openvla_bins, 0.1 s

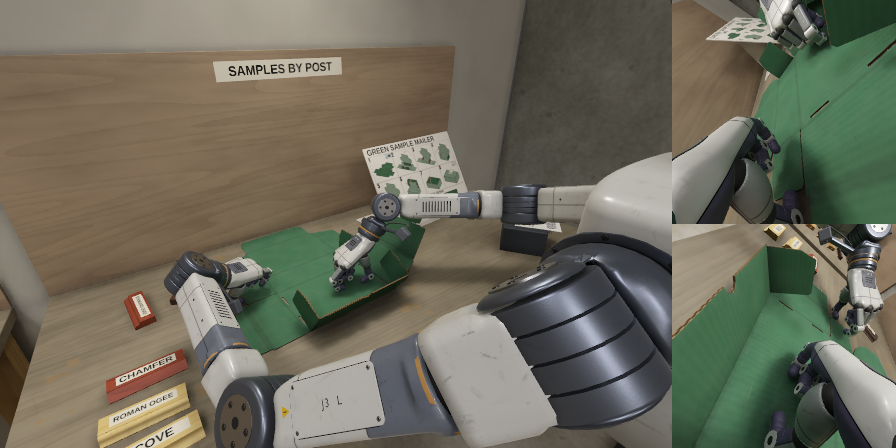R 42 162 844, 4 90 44, -89 23 -39, 28, tips 16 17 106, 16 76 107, 6 44 74, -10 41 66, -21 39 59. L -208 174 825, -6 65 76, -66 55 -52, 30, tips 15 -15 108, 16 -77 107, 6 -44 74, -10 -41 66, -21 -39 59. Base. Camera 508, -5 -90 -43

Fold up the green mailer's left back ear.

128 128 128 126 128 129 99 128 128 128 128 128 128 128 128 128 128 128 128 128 128 128 128 125 126 128 128 128 71 128 128 128 128 128 128 128 128 128 128 128 128 128 128 128 128 128 128
